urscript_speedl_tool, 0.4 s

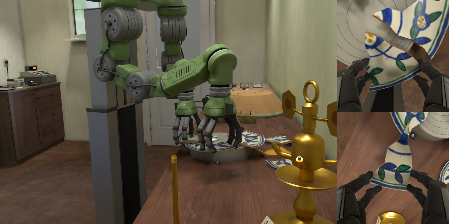R 147 284 906, 0 100 0, 90 0 44, 79, tips 18 -50 147, 18 45 146, -18 39 146, -18 -34 146. L 66 330 1162, 3 100 0, -51 2 -86, 104, tips 18 61 147, 18 -59 147, -18 -59 147, -18 55 146. Base. Camera 392, -1 19 98, 100 3 0

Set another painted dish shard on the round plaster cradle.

speedl(in_tool([0.000, 0.000, 0.000, 0.00, 0.00, 0.00]), a=5) # right
rq_move(125) # right
set_thumb([0.000, 0.000, 0.000]) # right
set_index([0.000, 0.000, 0.000]) # right
set_middle([0.000, 0.000, 0.000]) # right
set_ring([0.000, 0.000, 0.000]) # right
speedl(in_tool([0.000, 0.000, 0.000, 0.00, 0.00, 0.00]), a=5) # left
rq_move(29) # left
set_thumb([0.002, 0.022, -0.002]) # left
set_index([-0.001, -0.023, -0.003]) # left
set_middle([-0.001, -0.024, -0.003]) # left
set_ring([-0.001, 0.024, -0.002]) # left
set_base([0.000, 0.000, 0.000])
